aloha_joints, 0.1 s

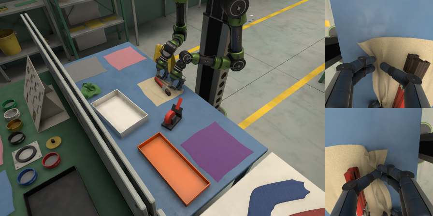R joints -38 -17 125 -27 -77 -138, 361 -64 14, 0 0 -100, -100 9 0, 0, tips 0 -4 142, 12 5 144, -12 6 144. L joints -32 -20 127 -18 -71 -152, 359 88 14, 0 0 -100, 100 -7 0, 9, tips 0 11 139, 12 -15 143, -12 -15 143. Torso joints 598. Base. Camera 1062 915 944, -40 -57 -72, -80 60 -3
[-0.554, -0.352, 2.217, -0.321, -1.245, -2.657, 0.07, 0.000, 0.011, 0.139, 0.012, -0.015, 0.143, -0.012, -0.015, 0.143, -0.658, -0.294, 2.173, -0.464, -1.350, -2.413, 0.00, 0.000, -0.004, 0.142, 0.012, 0.005, 0.144, -0.012, 0.006, 0.144, 0.598, 0.000, 0.000, 0.000]

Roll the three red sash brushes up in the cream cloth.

[-0.549, -0.350, 2.212, -0.319, -1.239, -2.660, 0.04, 0.000, 0.011, 0.141, 0.012, -0.013, 0.144, -0.012, -0.013, 0.144, -0.657, -0.296, 2.168, -0.463, -1.345, -2.412, 0.00, 0.000, 0.008, 0.135, 0.012, -0.005, 0.139, -0.012, -0.005, 0.139, 0.597, 0.000, 0.000, 0.000]
